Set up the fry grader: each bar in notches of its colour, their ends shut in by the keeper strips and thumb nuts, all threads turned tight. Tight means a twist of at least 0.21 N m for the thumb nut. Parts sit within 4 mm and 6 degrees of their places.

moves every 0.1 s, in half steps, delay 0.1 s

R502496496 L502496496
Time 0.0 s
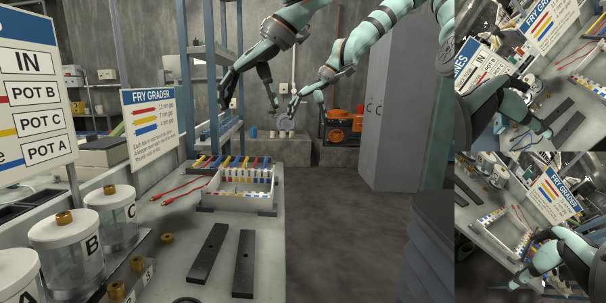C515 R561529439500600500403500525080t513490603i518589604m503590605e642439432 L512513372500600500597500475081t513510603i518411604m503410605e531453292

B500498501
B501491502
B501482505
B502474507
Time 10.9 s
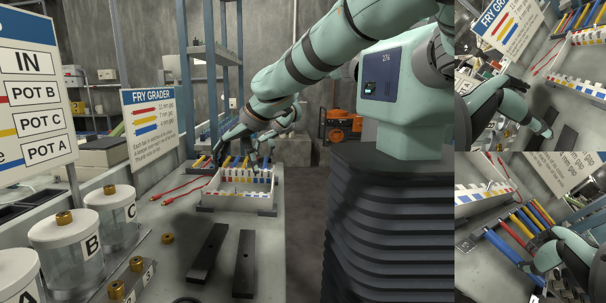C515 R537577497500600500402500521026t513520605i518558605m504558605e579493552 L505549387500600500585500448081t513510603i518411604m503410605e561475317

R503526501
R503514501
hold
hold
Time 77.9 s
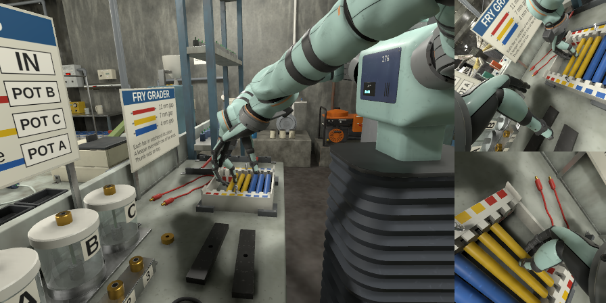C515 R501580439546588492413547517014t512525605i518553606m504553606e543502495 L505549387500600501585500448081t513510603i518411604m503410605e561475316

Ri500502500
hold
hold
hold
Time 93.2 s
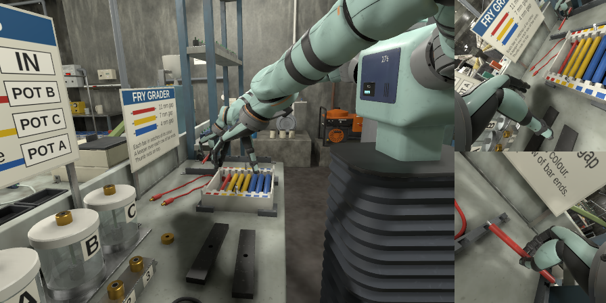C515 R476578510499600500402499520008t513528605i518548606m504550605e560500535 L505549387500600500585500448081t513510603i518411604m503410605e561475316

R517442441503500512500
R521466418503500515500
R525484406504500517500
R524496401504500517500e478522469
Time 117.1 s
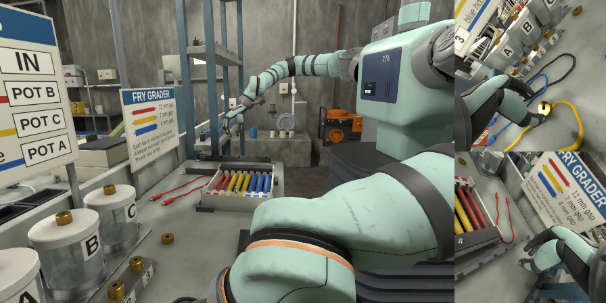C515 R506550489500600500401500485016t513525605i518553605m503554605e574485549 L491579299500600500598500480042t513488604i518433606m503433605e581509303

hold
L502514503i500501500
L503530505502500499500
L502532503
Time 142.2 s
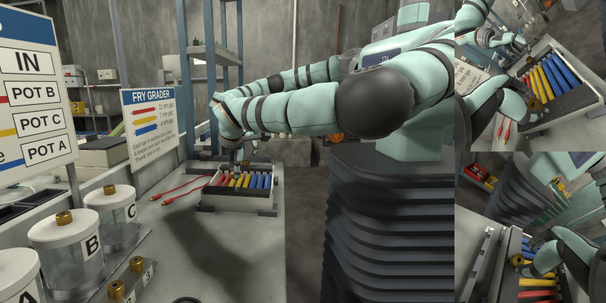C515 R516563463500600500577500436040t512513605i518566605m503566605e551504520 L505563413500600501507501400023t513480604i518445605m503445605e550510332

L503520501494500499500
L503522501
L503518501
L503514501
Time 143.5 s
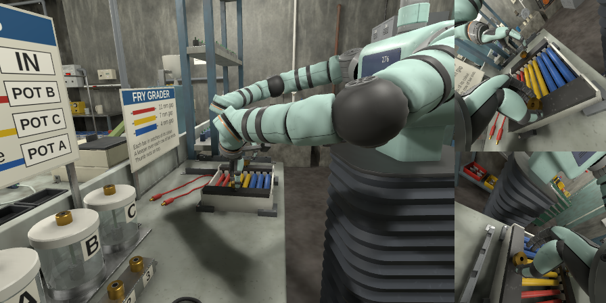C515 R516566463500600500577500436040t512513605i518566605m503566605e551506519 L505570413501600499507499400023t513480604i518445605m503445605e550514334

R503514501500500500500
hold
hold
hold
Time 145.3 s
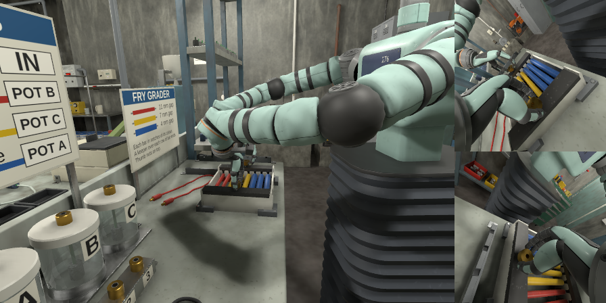C515 R516570463500600500577500436027t513520605i518559605m503559605e551509519 L506570413500600499464499407023t515480605i518444606m503445605e546515343

R502498499500504500500i500499500m500495500 L502496499500560500500t497494499
R503496501500506500500t500505499i500498499m500500499 L502498499500560500500
R503496501500512500500t501509499i500496499m500499499 L500498500498562501500
R501498502500520500500t501508499 L500498500498562501500
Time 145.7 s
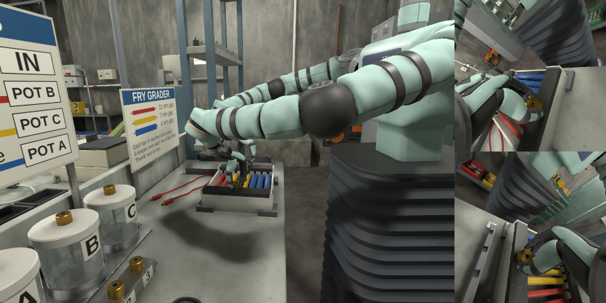C515 R516570463500600500575500434025t512518605i518557605m503556606e552509519 L506570412500600500425500433022t514480605i518445605m503445605e542514355

R500498500500534500500t501506499i500497499e512496523 L502498499498560501500
R502498499500548500500m500497499 L502496499498560501500
R504498500500554500500 L500496500498562501500
R504496500498554501500 L500498500497562502500
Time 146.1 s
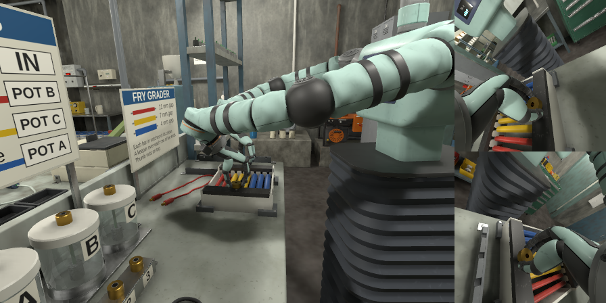C515 R516570463500600501556500417023t512520605i518557605m503556605e554508525 L505570412499600500403499475022t514479605i518444605m503444605e540512369

R502496499498554501500t503507499i499496500 L502498499497560502500
R502496499500556500500 L502496499498560501500t496495499
R502498499500556500500t503508498i499496499e520484530 L501496497498560501500
R502498499500556500500i500495499 L501498497498562501500e503492527
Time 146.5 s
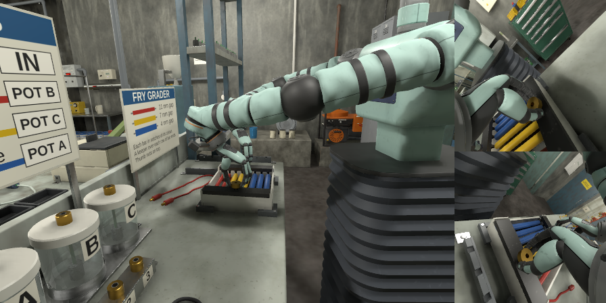C515 R516570463500600501517501402023t512520605i518556605m503556605e560507533 L505570412499600500402499521022t514479605i518444606m503444606e541511379

R503496498500554500500 L500496500499562503500
R502496499498554501500 L500496500499560503500e498486508
R502496499498556501500 L502498499498560501500e497482502
R503496498500552500500t502506499i499496499 L502496499498556501500
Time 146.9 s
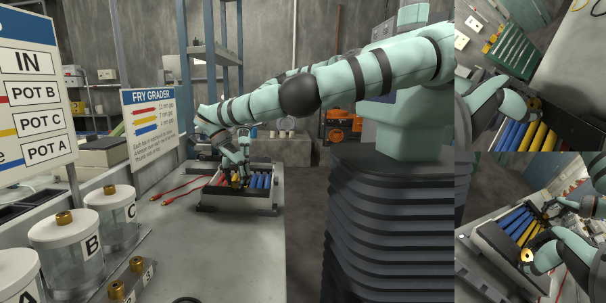C515 R515570463500600500481501402023t512520604i518556605m503556605e563502538 L505570412499600501419499559023t512479605i518444606m503444606e540508382

R502496496500530500500m500499500 L502496499501536502500
R502496496500510500500 L502498499501512502500
Rt503506499
Rt503507499
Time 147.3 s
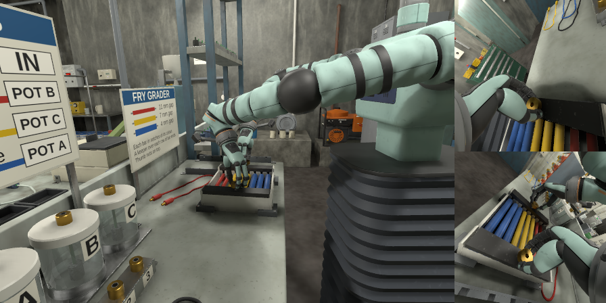C515 R515570463500600500452500412023t512520604i518556605m503556605e564499540 L504570412499600501443499582023t512479605i518444605m503444606e540508380

Rt502506499i500497499 Lt499496499i500503499m501504499
R503496498500494500500t501502500i500499500 L504498500500494500500t500499500i500501500m500501500
R502496499500482500500t500499500i500501500m500501500 L504500500499486498500t500501500i500499500m500499500
R502498499503454501500t500498500i500501500m500502500e496530491 L504500500497470499500t500501500
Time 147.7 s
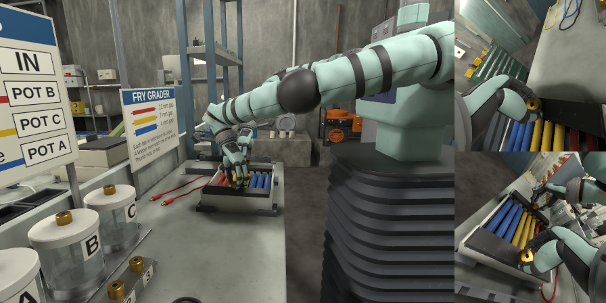C515 R515570463500600500456500410024t512520605i518557606m503556605e564499540 L504570412500600501441500581024t512479605i518444606m503443606e540507381

R504498500503424501500t500498500i500502500m500503500 L504500500498456501500t500502500i500498500m500498500
R506498501500404500500t500497500i500502500m500503500 L504498500501446502500t500503500i500498500m500497500
R503496501500392500500i500503500m500503500 L503496498501440502500t500504500i500495500m500495500
R503496498499384498500 L502496496500436500500t500503500
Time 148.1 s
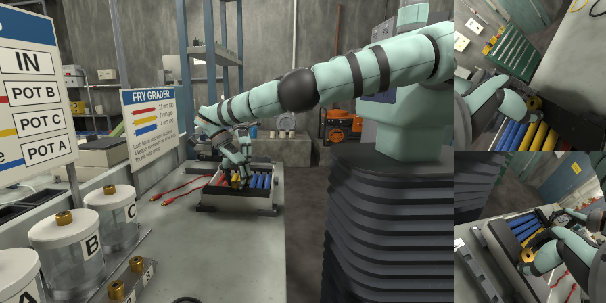C515 R516570463500600501515501401029t512517605i518559606m503559605e561506535 L505571413500600500417500555029t512482605i518441606m503440606e540507383

R502496496500382500500 L504496495500436500500t501501500i500497500m500498500
R501496497501382502500i500501500m500501500 L505496497500436500500
R502496499503384501500m500501500 L505496497500436500500i500501500e500514467
R503496501503384501500t501501500 L508498497500438500500
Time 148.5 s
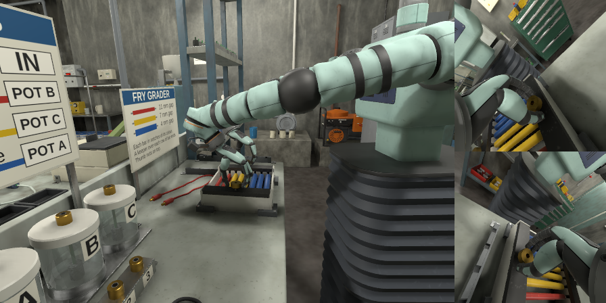C515 R516570463500600499587500450033t512516605i518562606m503561605e551509518 L505570413500600499400500509034t513484605i518437606m503437606e540507380

R503496501504384502500 L505498497501438502500e503522446
R501496502504382502500e479482430 L503496498501436502500
R500496500504382502500 L504496500502436499500
R500496500504410502500 L504496500502452499500
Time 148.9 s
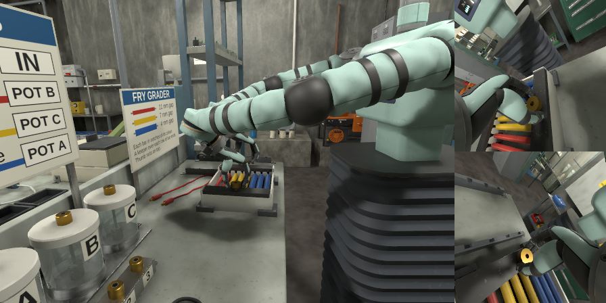C515 R516570463500600499593500537032t513517605i518562606m503561605e545506501 L505570412500600499408499461033t513484605i518438606m503437606e540511367

R501498502503458501500 L504498500500478500500
hold
hold
hold
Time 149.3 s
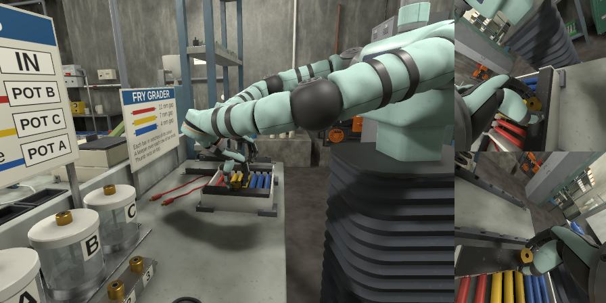C515 R515570463501600500578500563032t513517605i518562606m503561605e545506498 L505571412500600499416500446033t513484605i518438606m503437606e541513361

hold
hold
hold
R503496501 L504496500
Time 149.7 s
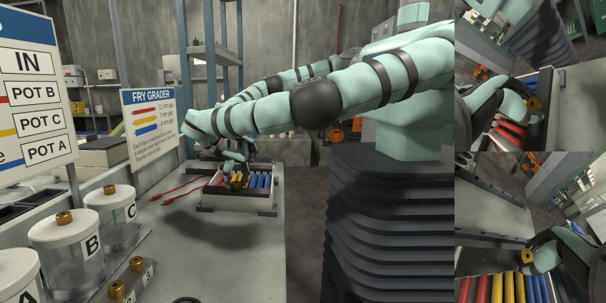C515 R515570463500600500578500562032t513517605i518562606m503561605e545506498 L505571412500600499416500447033t513484605i518438606m503437606e541513361

hold
hold
Rt500503500i500496500m500497500 L503498501501500502500t500497500i500504500m500504500
R503498501501502502500t500505500i500494500m500495500 L504498502503502501500t500494500i500506500m500507500
R503498501501504502500t500505500i500494500 L506496501502504499500i500507500
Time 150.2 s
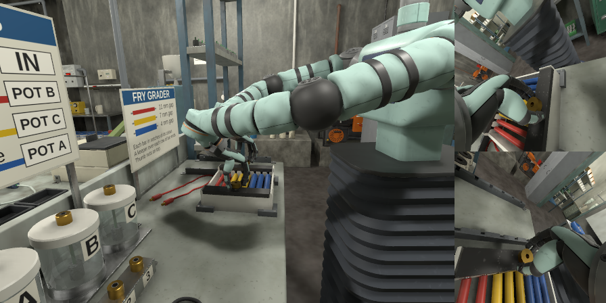C515 R515570463500600500578500562031t513517605i518561606m503561605e545506498 L505571413500600500415500447032t513483605i518439606m503438606e541513360

R503498501500508500500t500505500i500493500m500495500 L504496500500506500500t500500499i500507499m500507499
R504498502498512501500t500499500i500498500m500495500 L503496501500512500500t500500499i500507499m500507499
R504498502498522501500t500503499i500496499m500499499 L504496502500522500500i500502499m500506499
R503498501500558500500t501508498i500495498m501499499 L503496501500556500500t500494499i499503499m500501499
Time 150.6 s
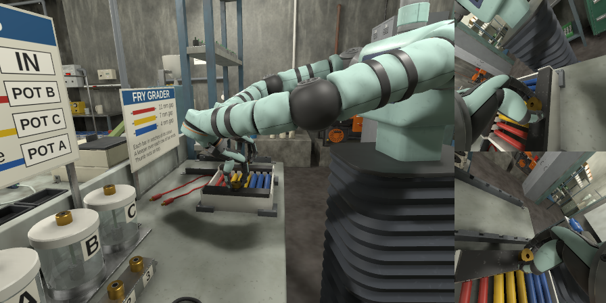C515 R515570463499600500582500557024t512520605i518556606m503556606e545506499 L506571412500600501413501452024t513482604i518446606m503446606e541513362

R502498499500594500500t501510498 L499496498499590503500t499489499i499504499
R503498501500610500500m500498499 L500498500499604503500
R504496500498612501500i499494499 L503496501498606501500t498492499m501502499
R504498500498612501500t501507499m500497499 L503496501498608501500i500506498m501503499e504490550
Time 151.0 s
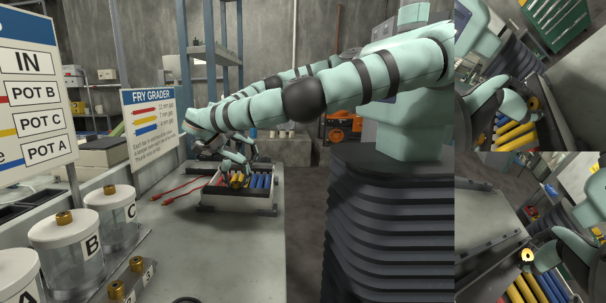C515 R515570463499600501600501498023t512521604i519556606m504557605e546506504 L505571412500600501400500508023t514480605i518445606m503445605e540511377

R503498498498612501500 L503496501498608501500i500507498e498482523
R503496498498612501500 L503496501498608501500e494480499
R502498499498612501500e546496582 L503496501500608500500e493486481
R501498497498612501500 L503496501500608500500e492492469
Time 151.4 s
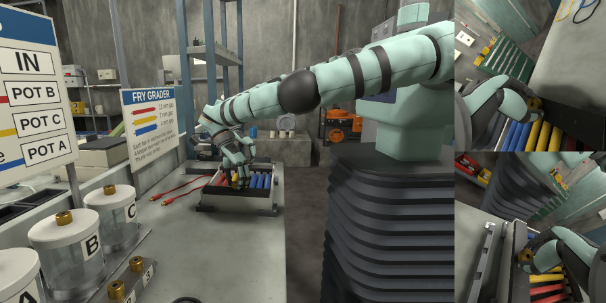C515 R516570463499600501571501430023t512521605i518556606m503557605e553508523 L505571412500600500430500572023t514480605i518445606m504445605e540507382

R501498497498610501500 L503498501500606500500
R500498500498602501500 L503498501500598500500
R500498500501594502500 L503498501500590500500
R502498499498568501500 L503496501500566500500
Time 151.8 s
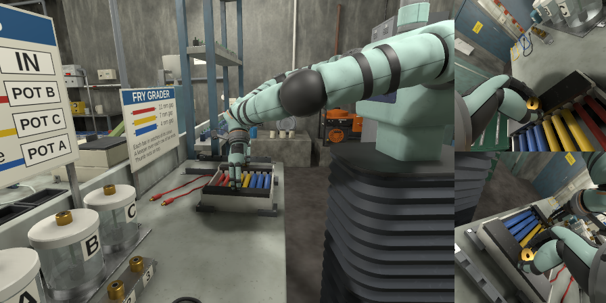C515 R516570463501600501485501401023t513521605i518556606m504557605e562502537 L505571412500600500512500599023t514480605i518445606m504445605e540509372

R502498499498530501500 L503496501500532500500
R502498499500508500500
hold
hold
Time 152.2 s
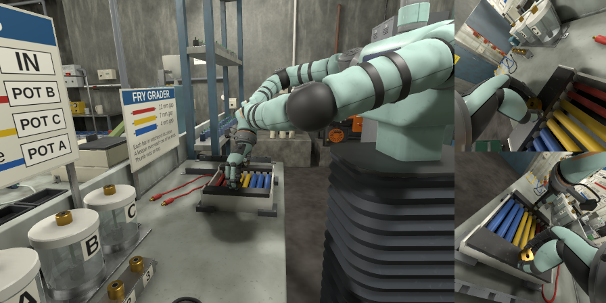C515 R516570463501600500455501411023t513521605i518556606m504556605e563498539 L505571413500600499542500591023t514480605i518445606m504445605e541514366

R502496499501492502500t500504499i500497499m500499500 L503496501500494500500t499497499i500503499m500502499
R502498499501482502500t500499500i500499500m500499500 L503496501500482500500t501500500i500501500m500501500
R501498502503450501500i500501500m500501500e495530489 L504498500501452502500t500501500i500499500m500499500
R504498502502416499500t499499500i500502500m500502500 L504498500500420500500t501502500i500498500m500498500
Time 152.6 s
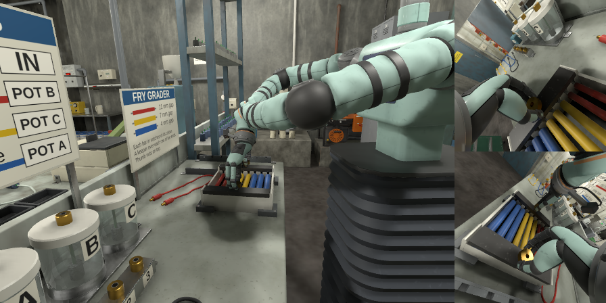C515 R515570463500600500458500409023t513520605i518556606m504556605e563499539 L505571413500600499538501592023t513481605i519445605m503445606e541513368

R506498501499398498500t499498500i500502500m500503500 L504496500502404499500t500502500i500498500m500498500
R504498500498388501500t500497500i500502500m500504500 L504496500501396502500t500503500i500498500m500497500
R503496498498384501500t500497500i500505499m500505500 L505496497500392500500i499495500m500495500
R503494498500384500500i499504499 L504494495500392500500t500501500
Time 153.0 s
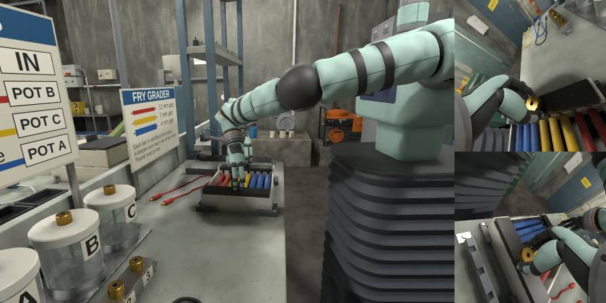C515 R516570463500600500532500405029t513518605i519559606m503560605e558507530 L505571413500600500467500595029t513483605i519442606m503442606e539505379

R503496498503384501500i499503499m500501500 L504494495501392502500
R503496498503384501500i499500500 L505496497503392501500i499499500
R502496499503384501500t500501500i500499500e464486411 L506498498502392499500e502524470
R500496500504384502500 L506498498500392500500e500538438
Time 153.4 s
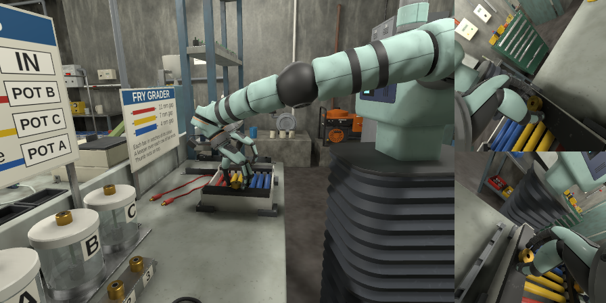C515 R516570463500600499594499465034t513516605i518563605m503563605e548508511 L505571413500600500408500539034t513484605i518437606m503437606e540505383

R500496500504384502500 L507498496500392500500e504544410
R501496502504386502500 L505496497500394500500e510536398
R503496501504420502500e495494477 L503496498502426499500
R501496502503468501500 L504496500503470501500
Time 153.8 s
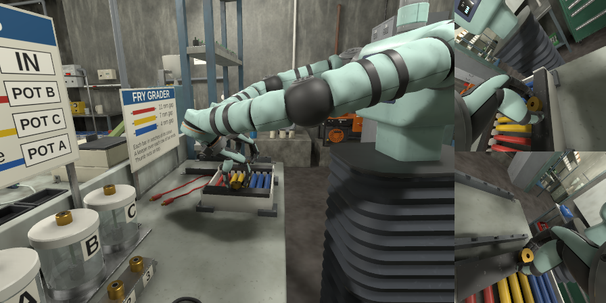C515 R515570463500600499586500550032t513517605i518562605m503562605e545506499 L506571413500600499409500458034t513484605i517437606m503437606e541512364

R502496503501494502500 L504496502501494502500t499499500
hold
R502498503
hold
